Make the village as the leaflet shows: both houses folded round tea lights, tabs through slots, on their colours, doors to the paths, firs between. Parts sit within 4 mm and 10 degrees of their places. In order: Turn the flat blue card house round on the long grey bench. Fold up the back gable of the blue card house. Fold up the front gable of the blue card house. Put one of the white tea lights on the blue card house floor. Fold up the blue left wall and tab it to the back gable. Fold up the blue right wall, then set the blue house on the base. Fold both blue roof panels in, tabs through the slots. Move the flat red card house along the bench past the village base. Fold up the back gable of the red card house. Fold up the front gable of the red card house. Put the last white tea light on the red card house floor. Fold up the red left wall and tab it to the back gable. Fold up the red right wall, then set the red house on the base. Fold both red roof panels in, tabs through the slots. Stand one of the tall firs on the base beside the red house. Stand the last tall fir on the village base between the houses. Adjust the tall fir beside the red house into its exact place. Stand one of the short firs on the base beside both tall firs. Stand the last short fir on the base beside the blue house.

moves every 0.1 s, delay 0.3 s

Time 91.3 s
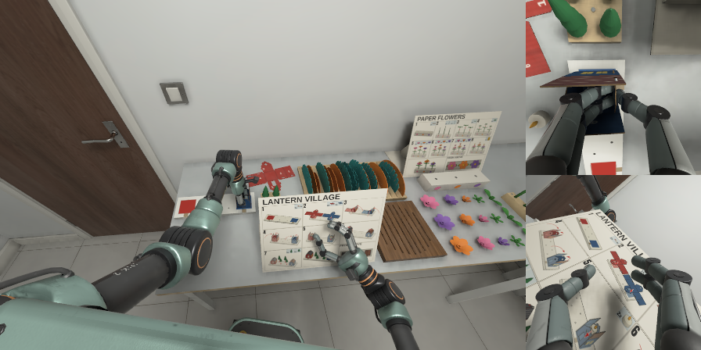C550 R547651317434475571556421524050t500466646i512533647m488533646e573627207 L477679365513599496502495400000t500509645i512493646m488494646e454614289

Lt500507500
hold
Lt500501500
Lt500500501
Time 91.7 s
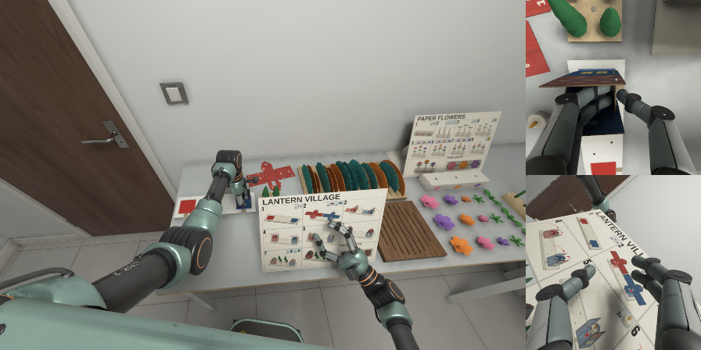C550 R547651317434475571556421524050t500466646i512533647m488533646e573627207 L477679365513599496503495400013t500516645i512486646m488487646e454614289

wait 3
L499492499t500502500i500498500m500498500
L499484499t500504500i500496500m500496500
L500478499
L500476499t500504500i500496500m500496500
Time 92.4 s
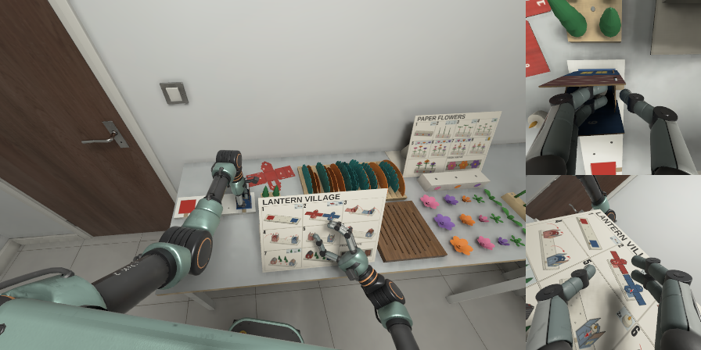C550 R547651317434475571556421524050t500466646i512533647m488533646e573627207 L477679365513599496503495400017t500517646i512484646m488484646e454614289

L500474499m500497500
L500475499500502500500t500504500i500496500m500496500
L499483501501512501500i500496500m500496500
L499492503502523501500t500504500i500496500m500496500
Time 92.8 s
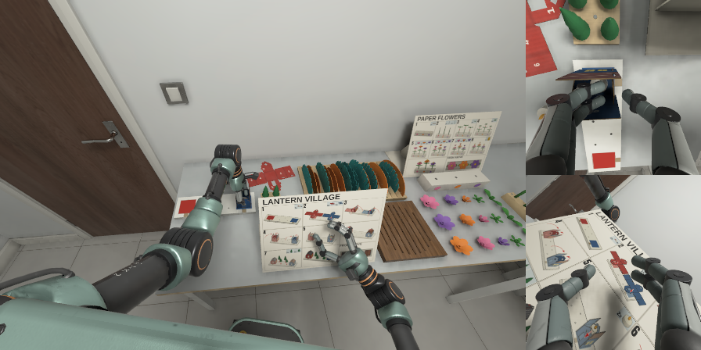C550 R547651317434475571556421524050t500466646i512533647m488533646e573627207 L477670365513599496503496400025t500522646i512479646m488480646e454614289

L499497504502528501500t500504500i500496500m500495500
L499498504502530502500t500504500i500496500
L500498504502530502500t500505500i500495500m500495500
L500498503503530501500
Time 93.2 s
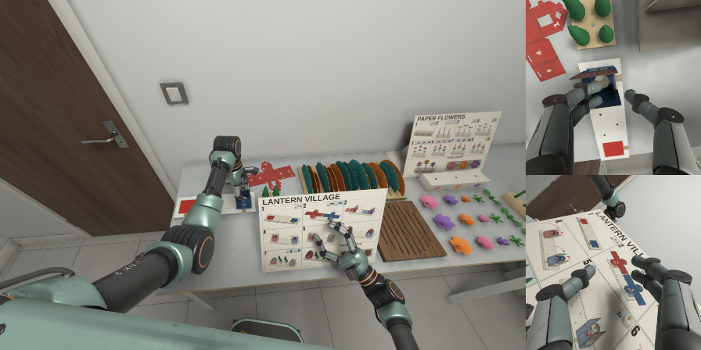C550 R547651317434475571556421524050t500466646i512533647m488533646e573627207 L476665366511599495481497402034t500526646i512475646m488475647e455612291

L499497504503529501500t500505500i500495500m500495500
L499498503503529501500
L499498504503529501500t500506500i500494500m500494500
L499498504503530502500t500504500i500496500m500496500
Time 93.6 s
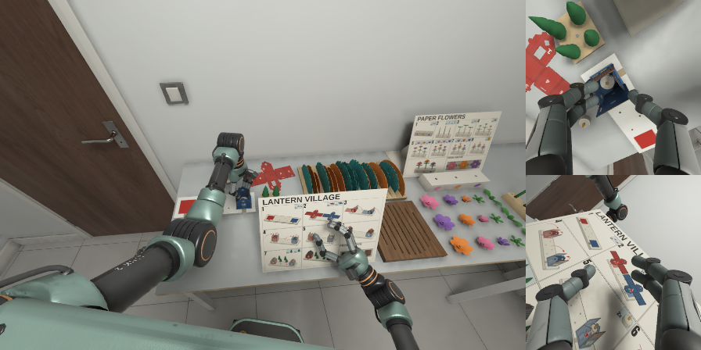C550 R547651317434475571556421524050t500466646i512533647m488533646e573627207 L476664368507600495441500419044t500531646i512470646m488470647e457610293

L499497504503530502500t500506500i500494500m500494500
L499498503502530501500t500503500i500496500m500496500
L499498503502529501500t500506500i500494500m500494500
L499498503503527501500
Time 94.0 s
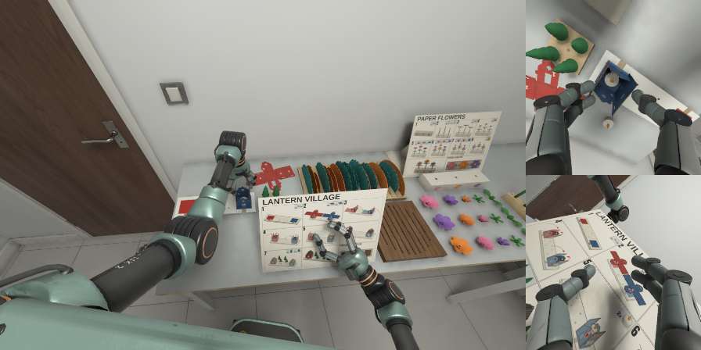C550 R547651317434475571556421524050t500466646i512533647m488533646e573627207 L476664370502600497413501451054t500536646i512465646m488465647e458609294

L499498502502518501500
hold
hold
hold
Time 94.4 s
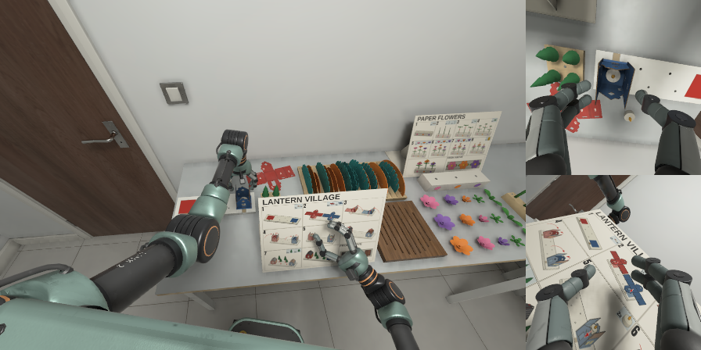C550 R547651317434475571556421524050t500466646i512533647m488533646e573627207 L476663372500600500401500489065t500542646i512460646m488460647e458609294

L500510498
L500521499
L499526499
L499524500501500499500
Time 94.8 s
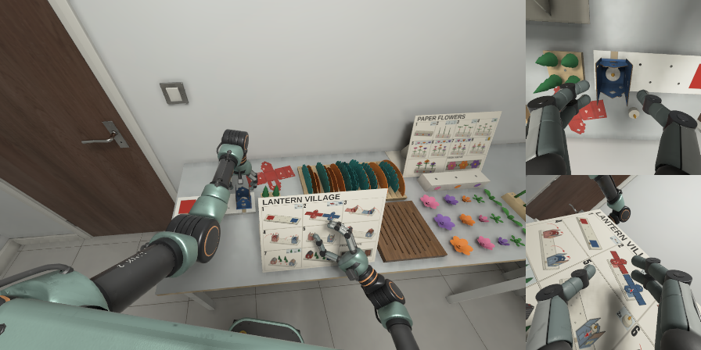C550 R547651317434475571556421524050t500466646i512533647m488533646e573627207 L476665372500600500400500491067t500543646i512459646m488459647e458608294

L499515499
hold
hold
Lt500496500i500504500m500504500
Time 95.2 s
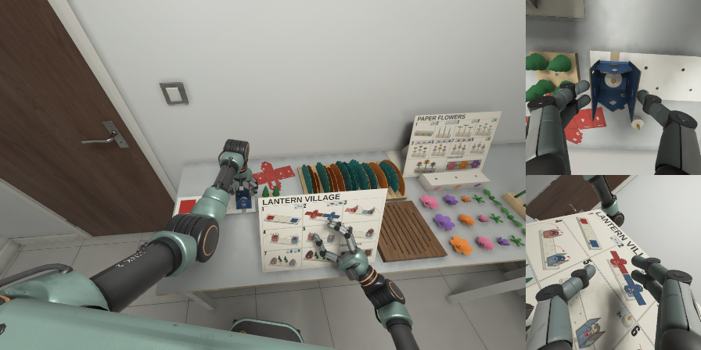C550 R547651317434475571556421524050t500466646i512533647m488533646e573627206 L476674372500600500400500491067t500543646i512459646m488459647e458609294

Lt500488500i500512500m500512500
Lt500488500m500512500
Lt500488500i500512500m500512500
Lt500499500i500501500m500501500
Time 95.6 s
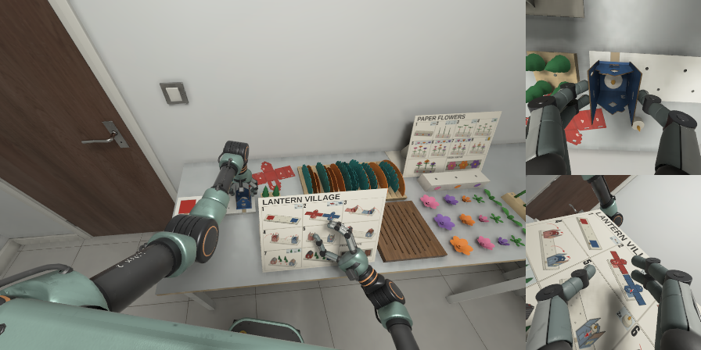C550 R547651317434475571556421524050t500466646i512533647m488533646e573627207 L476674372501600500400501491060t500539646i512462646m488462647e458609294

Lt500495498i500502499m500502499
L500499499t500490497i500505498m500506498
Lt500486496i500510498m500510498
hold
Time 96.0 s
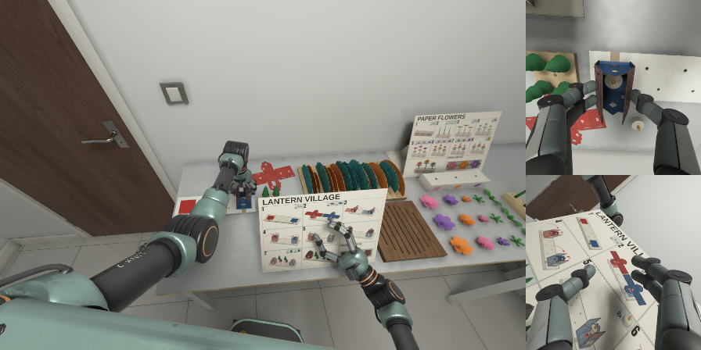C550 R547651317434475571556421524050t500466646i512533647m488533646e573627207 L476674372501600500400501491046t500532646i512469647m488469647e458609294

Lt500491498i500509499m500510498
Lt500498501i500505500m500506500
Lt500501501i500502500m500503500
Lt500500501i500502500m500502500
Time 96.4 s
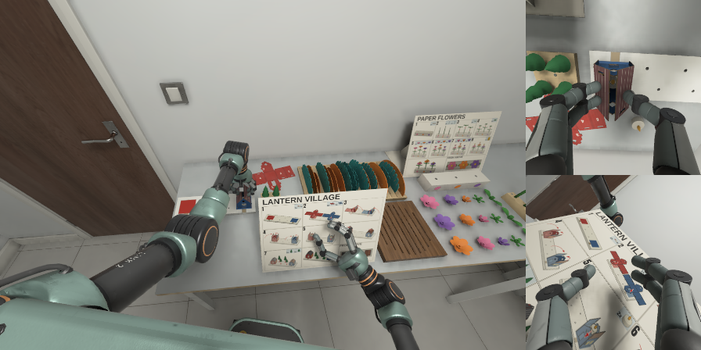C550 R547651317434475571556421524050t500466646i512533647m488533646e573627207 L476674372501600500400501491027t500521643i512477645m488477645e458609294

Li500502500m500502500
L499502499
L499504499t500498500
L499506499i500502500m500502500
L499506499t500498500
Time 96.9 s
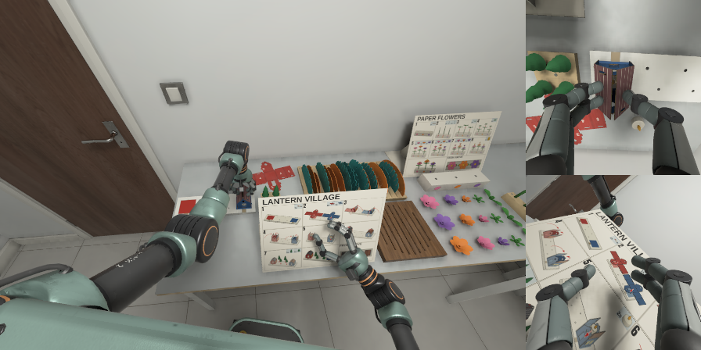C550 R547651317434475571556421524050t500466646i512533647m488533646e573627207 L476674372501600500400501491026t500521644i512479645m488479646e458609294

L498506498
Lt500499500i500501500m500501500
Lt500500501i500500501
Lt500501501m500500501
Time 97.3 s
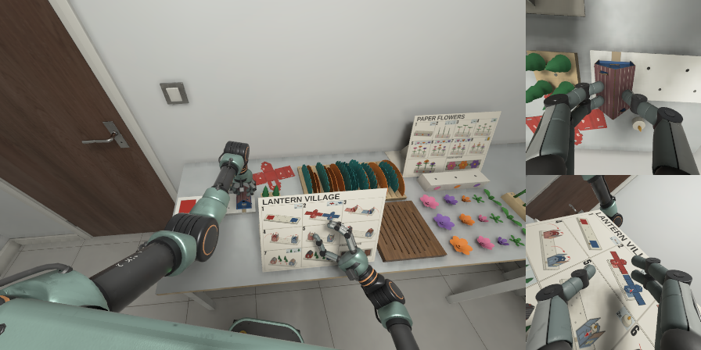C550 R547651317434475571556421524050t500466646i512533647m488533646e573627208 L476675373501600501400501491024t500521644i512479645m488479646e458608295

Li500499501m500499501
Lt500502501
L498505498
L498500498t500501500
L498494498i500499500
L499484498t500502500i500498500m500499500
L500473499t500501500i500499500
L500467498t500508501i500493500m500492500
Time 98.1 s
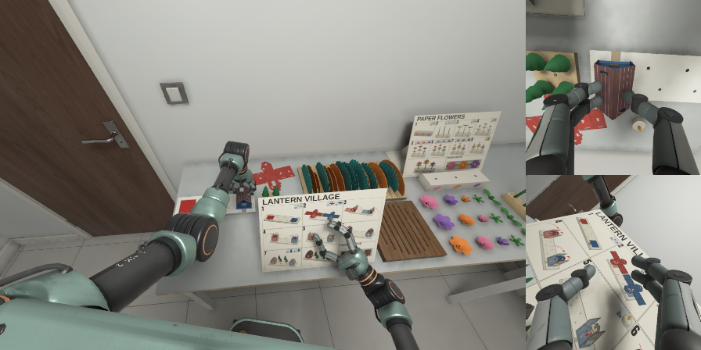C550 R547651317434475571556421524050t500466646i512533647m488533646e573627207 L476675372501600500400501491028t500522645i512477646m488477647e457609294

L500468498t500508501i500493500
L499479499
L499491500t500504500m500497500
hold
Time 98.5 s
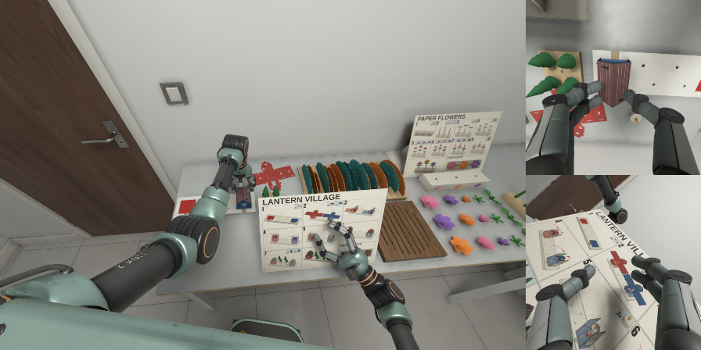C550 R547651317434475571556421524050t500466646i512533647m488533646e573627207 L476664372501600500400501491035t500526645i512474646m488474647e458609293

Lm500499500
Lt500501500m500499500
Lt500507502i500494502m500493502
Lt500520504i500480503m500480503
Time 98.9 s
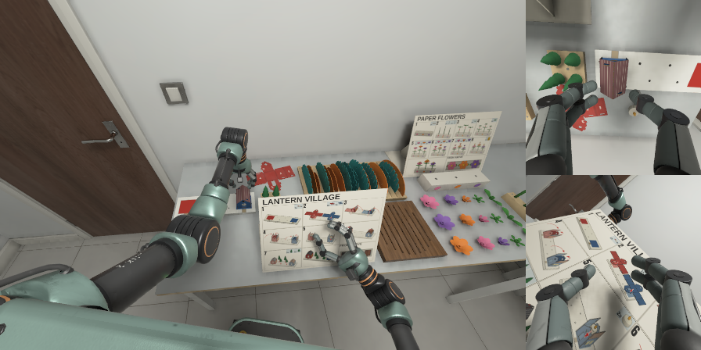C550 R547651317434475571556421524050t500466646i512533647m488533646e573627207 L476661372501600500400501491045t500532645i512469646m488470647e459609294

Lt500532503i500470503m500468502
Lt500536498i500464498m500468499
Lt500524497i500474497m500476497
Lt500514497i500485497m500485497
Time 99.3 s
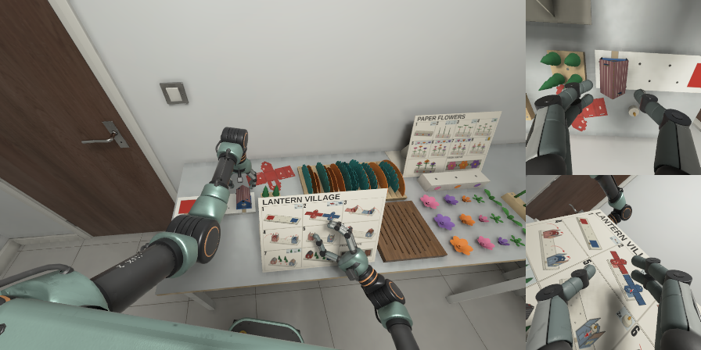C550 R547651317434475571556421524050t500466646i512533647m488533646e573627207 L476661372501600500400501491080t500550649i512452650m488452650e459609294

Lt500505498
hold
Lt500496499i500504499m500504499
L500498499t500488500i500512500m500512500
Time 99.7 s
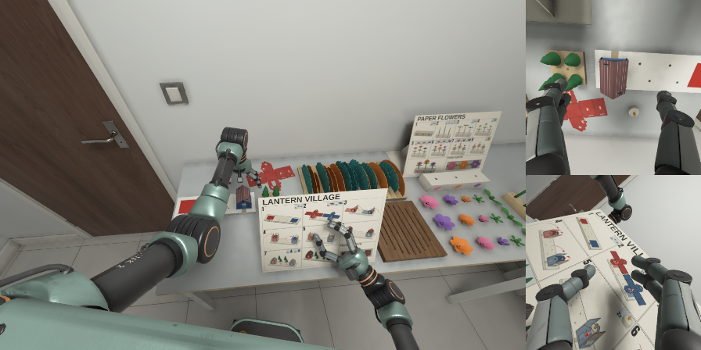C550 R547651317434475571556421524050t500466646i512533647m488533646e573627207 L476661372501600500400501491126t500575646i512427647m488427647e459609294

L500497499t500488500
Lt500489500i500511500m500511500
L499498499t500493500i500511500m500511500
Lt500495500i500511500m500511500
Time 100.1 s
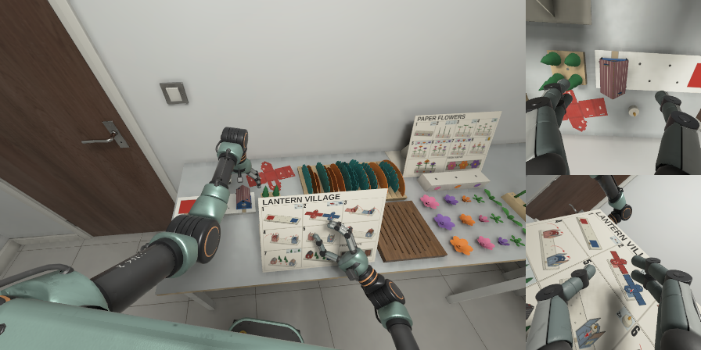C550 R547651317434475571556421524050t500466646i512533647m488533646e573627207 L476660372501600500400501491111t500565646i512436647m488436647e459609294

Lt500495500i500511500m500511500
Lt500494500i500510500m500510500
Lt500493500i500504500m500504500
Lt500492500i500504500m500504500
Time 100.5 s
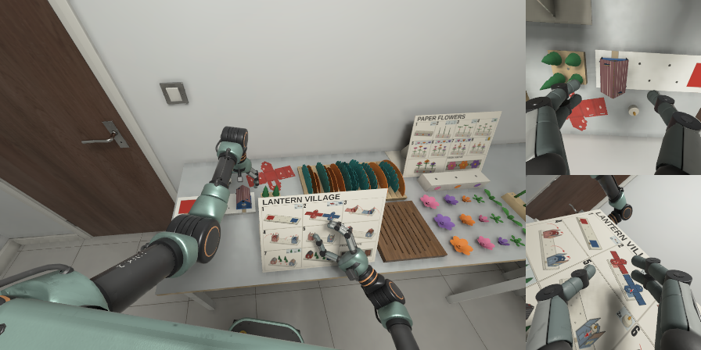C550 R547651317434475571556421524050t500466646i512533647m488533646e573627207 L476660372501600500400501491091t500557646i512449647m488449647e459608294

Li500500499m500500499 B501500495
Lt500499500i500505500m500505500 B503501485
Lt500499500i500502500m500502500 B506502471
Lt500497499 B510502457
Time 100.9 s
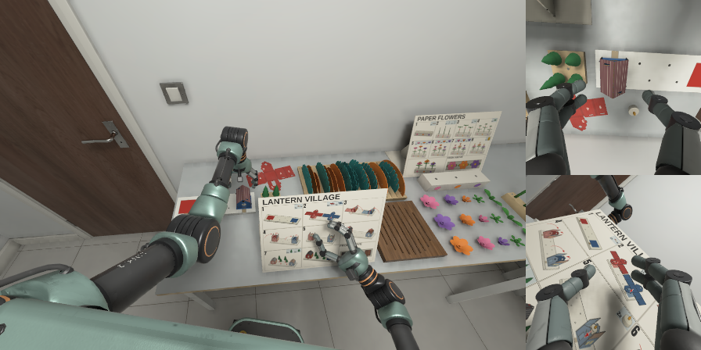C550 R547651317434475571556421524050t500466646i512533647m488533646e573627207 L476660372501600500400501491077t500549646i512454647m488454647e459608294

Lt500496500i500503500m500503500 B513502445
Lt500500499i500499500m500499500 B514503436
Lt500498500i500502500m500502500 B515503429
Lt500499500i500499500m500499500 B517503425
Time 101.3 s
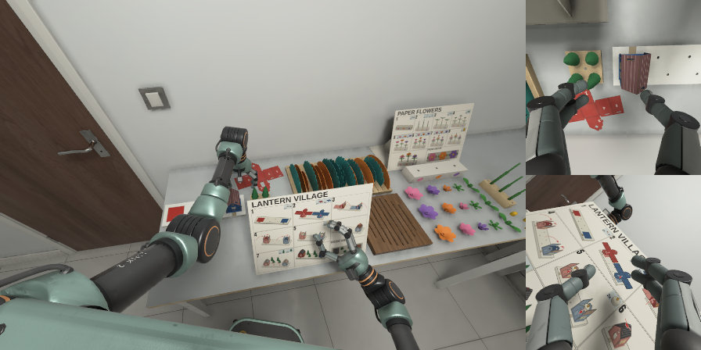C550 R547651317434475571556421524050t500466646i512533647m488533646e573627207 L476660372501600500400501491073t500546646i512457647m488457647e459608295

Li500499500 B518503423
B517503424
B515503429
B513503437
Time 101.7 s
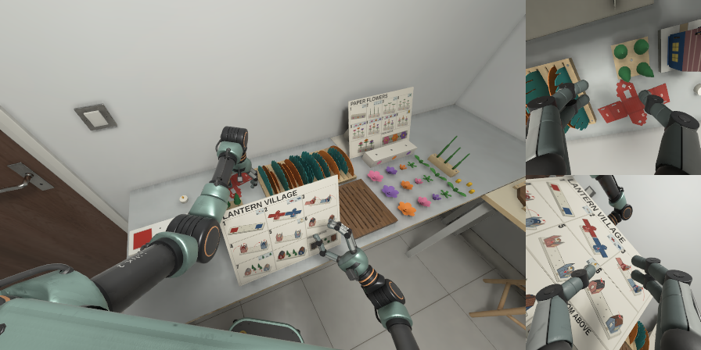C550 R547651317434475571556421524050t500466646i512533647m488533646e573627207 L476660372501600500400501491071t500545646i512457647m488457647e459608294

B512502446
B509502458
B506501471
B503501486
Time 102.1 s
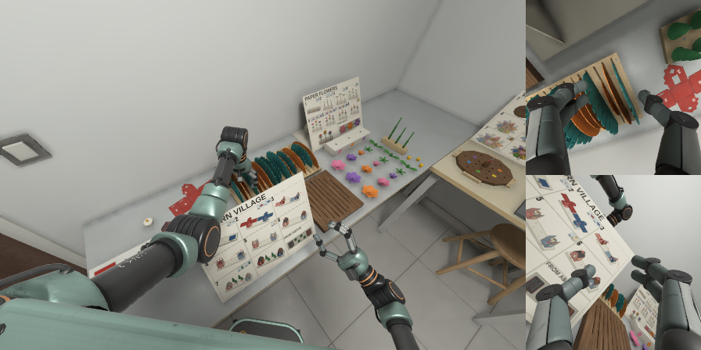C550 R547651317434475571556421524050t500466646i512533647m488533646e573627206 L476660371500600500400500491071t500545646i512456647m488457647e459608294

hold
hold
hold
hold
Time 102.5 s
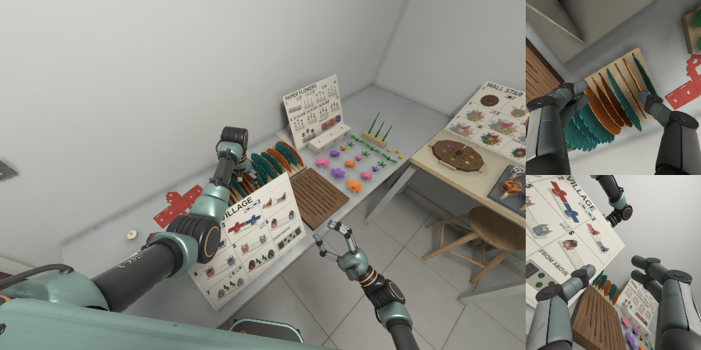C550 R547651317434475571556421524050t500466646i512533647m488533646e573627206 L476660372500600500400500491071t500545646i512456647m488457647e458609294

hold
L481492508501483499500
L461486517501467498500
L450482522501458498500
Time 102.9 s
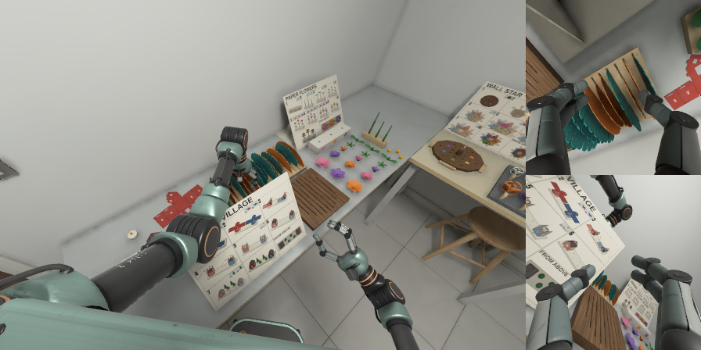C550 R547651317434475571556421524050t500466646i512533647m488533646e573627207 L476660372501600500400501491071t500545646i512456647m488457647e459608294

L451483521501459498500
L451485519501458498500
L452492515501459499500
L453505508500461500500
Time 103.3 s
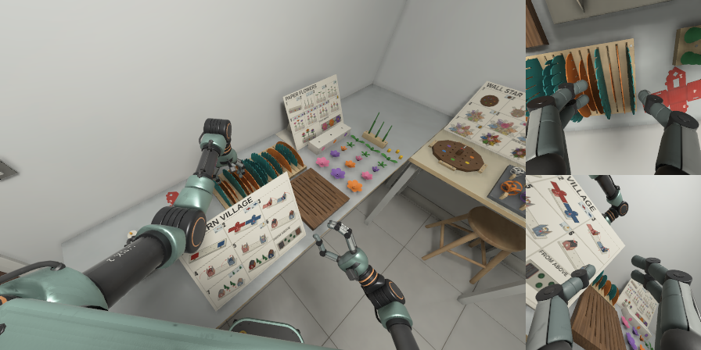C550 R547651317434475571556421524050t500466646i512533647m488533646e573627207 L459654380502600502419503442071t500545646i512456647m488457647e447605300

L453518501499463500500
L455527496499467500500
L456530493499469500500
L458531492499469500500
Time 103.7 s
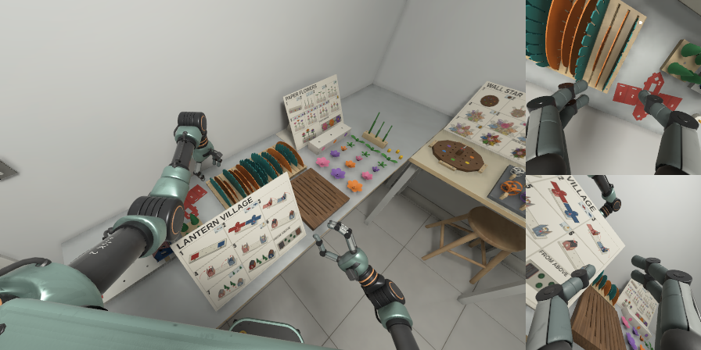C550 R547651317434475571556421524050t500466646i512533647m488533646e573627207 L438656384501600503464503407071t500545646i512456647m488457647e435603303

L458531491499469500500
L458528486499467500500
L459523478499467500500
L460516468499466500500
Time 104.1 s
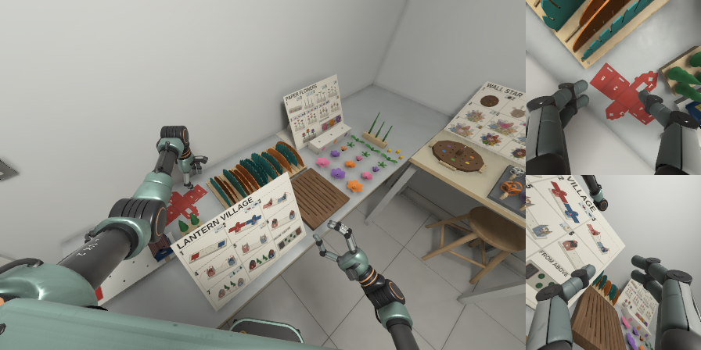C550 R547651317434475571556421524050t500466646i512533647m488533646e573627207 L420669381500600501509501400071t500545646i512456647m488457647e426602301

L464510462500466500500
L465507457500466501500
L470505460500470500500
L481503474500480500500
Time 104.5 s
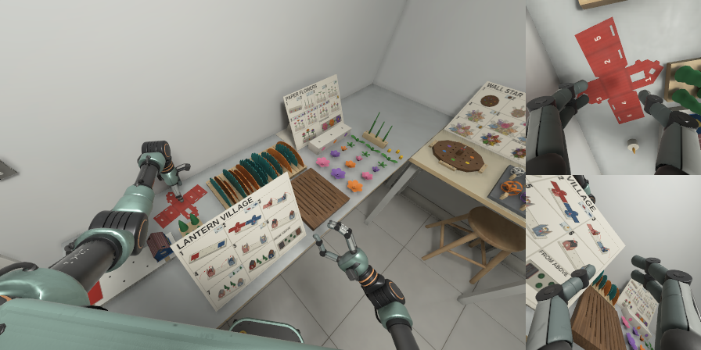C550 R547651317434475571556421524050t500466646i512533647m488533646e573627206 L404677369500600500555500417071t500545646i512456647m488457647e414609291

L494500491
hold
L501499500499500500500
hold
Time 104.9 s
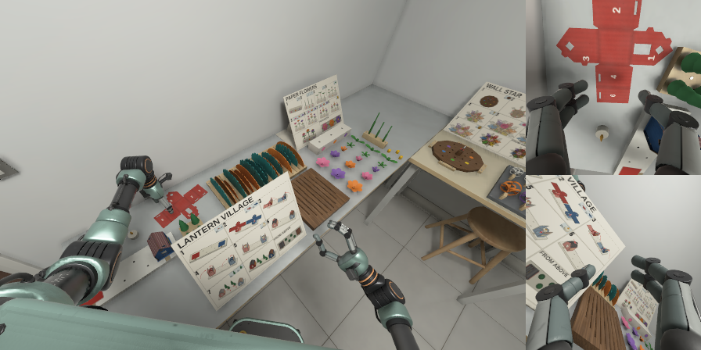C550 R547651317434475571556420524050t500466646i512533647m488533646e574627207 L396679359500600501577500436071t500545646i512456647m488457647e406613281

hold
L500509498
L501520499
L502525499
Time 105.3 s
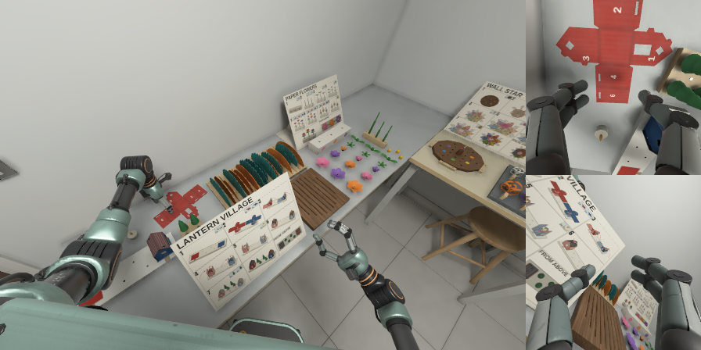C550 R547651317434475571556421524050t500466646i512533647m488533646e573627207 L395679359500600500577500436071t500545646i512456647m488457647e406613280

L502523499501500500500
L501520499
L500518499
L500511499
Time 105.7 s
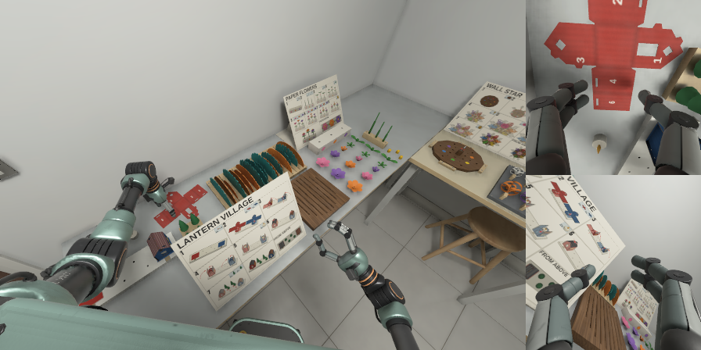C550 R547651317434475571556421524050t500466646i512533647m488533646e573627207 L396688359500600500577500436071t500545646i512456647m488457647e409613282

L501507499t500497496i500503496m500502496
L500504499t500496500i500502500m500502500
L501504498t500492500i500506500m500505500
L501505498t500488498i500509499m500509499
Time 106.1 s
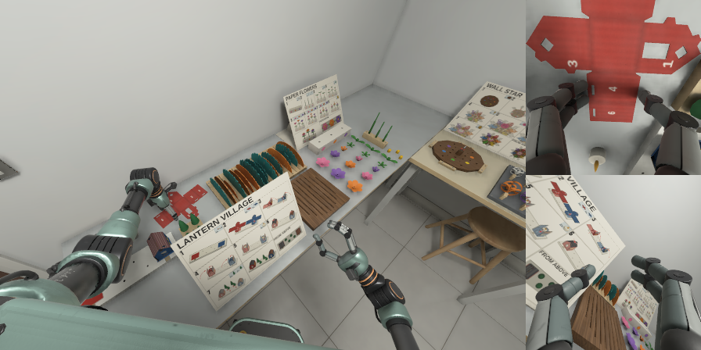C550 R547651317434475571556421524050t500466646i512533647m488533646e573627207 L396694359500600501577500436070t500544645i512457646m488457646e411613284

L500508498t500487497i500510498m500511498
L500509498
L500509498t500493498i500506499m500506499
Li500505499m500505499
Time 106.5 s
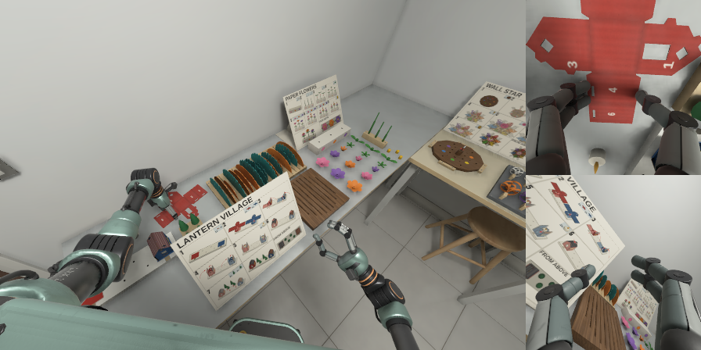C550 R547651317434475571556421524050t500466646i512533647m488533646e573628208 L395694360500600501577501436056t500536643i512463644m488463644e411613286

hold
L501506497
L501503497
L500500497
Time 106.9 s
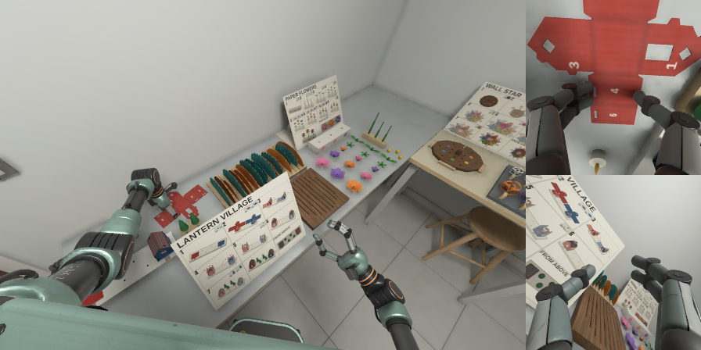C550 R547651318434475571556421524050t500466646i512533647m488533646e573628208 L395695361500600501577501436056t500537642i512464643m488464643e411612286

L500498497
L500495497i500506499m500506499
L500491498t500493498
L500483499
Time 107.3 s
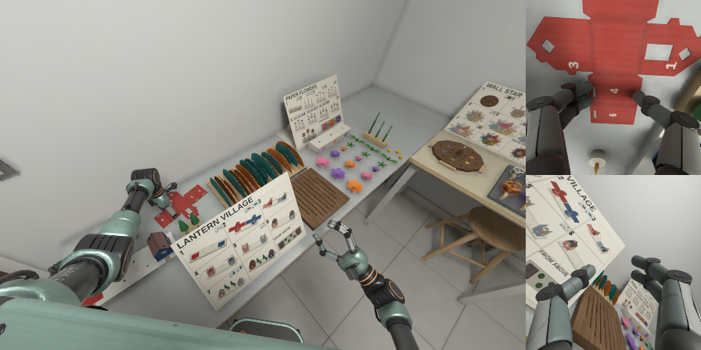C550 R547651317434475571556421524050t500466646i512533647m488533646e573627207 L396694359500600501577500436056t500536642i512463643m488463643e411613284

L501477499
L501474499
L500475499
L500485498
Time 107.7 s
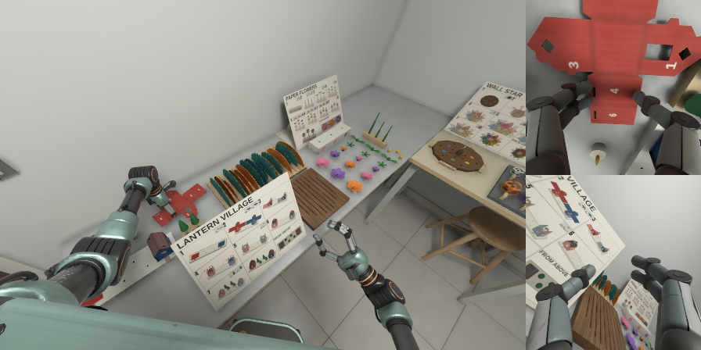C550 R547651317434475571556421524050t500466646i512533647m488533646e573627207 L396688359500600500577500436056t500536642i512463643m488463643e409613282

L500494499
hold
hold
hold
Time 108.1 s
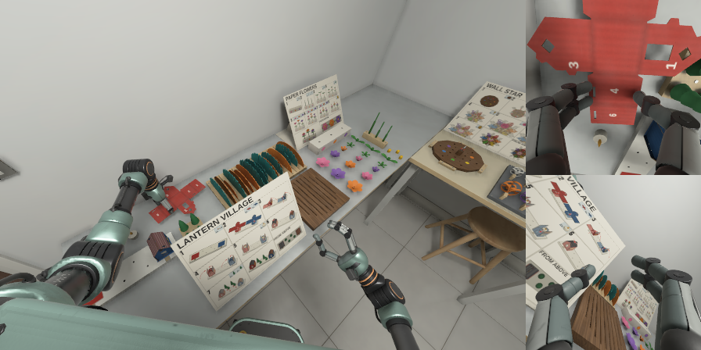C550 R547651317434475571556421524050t500466646i512533647m488533646e573627207 L396682359500600500577500436056t500536642i512463643m488463643e407613281

hold
hold
L501499499
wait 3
L500485500
L499470500
L497459499
L498456496
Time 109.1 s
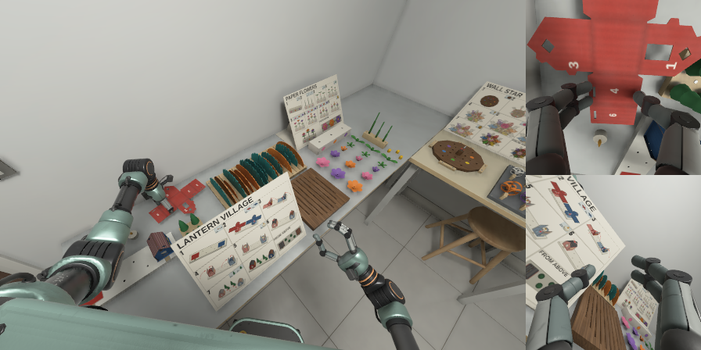C550 R547651317434475571556421524050t500466646i512533647m488533646e573627207 L396682359500600500577500436056t500536642i512463643m488463643e406613281

L501455489
L504458480
L508469469
L511481463
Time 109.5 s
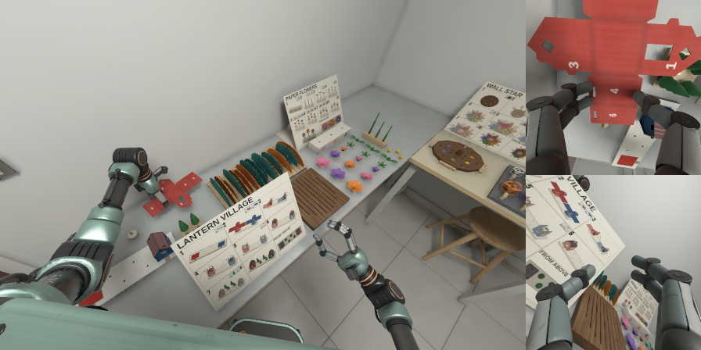C550 R547651317434475571556421524050t500466646i512533647m488533646e573627207 L395665359500600501577501436056t500536642i512463643m488463643e400611278

L508490473
L503496489
hold
hold
